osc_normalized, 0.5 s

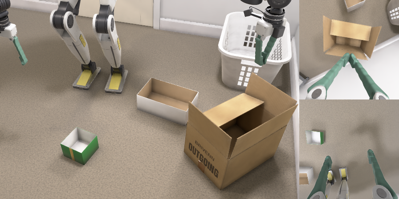R 498 -208 462, 0 -12 -99, 0 -99 12, 124. L 470 809 561, 0 0 -100, -69 72 0, 0. Camera 1455 588 1176, -74 -14 -66, -19 98 0

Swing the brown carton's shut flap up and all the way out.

[-0.009, -0.002, -0.276, 0.000, 0.000, 0.000, -1.00, -0.010, -0.002, -0.279, 0.000, 0.000, 0.000, 1.00]
